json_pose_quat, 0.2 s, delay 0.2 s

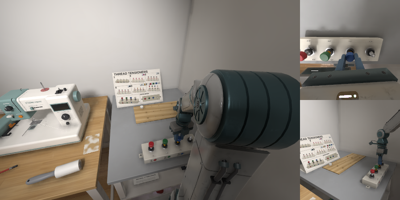R 358 -125 97, 0 0 -100, 7 -100 0, 27. Base. Camera 9 128 633, 79 -20 -57, -25 -97 0
{"arm": {"position": [0.358, -0.125, 0.097], "rotation": [0.001, -0.999, -0.037, 0.002], "gripper": 0.027}, "base": [0.000, 0.000, 0.000]}

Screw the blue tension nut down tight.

{"arm": {"position": [0.358, -0.124, 0.098], "rotation": [0.001, -1.000, 0.024, 0.001], "gripper": 0.000}}
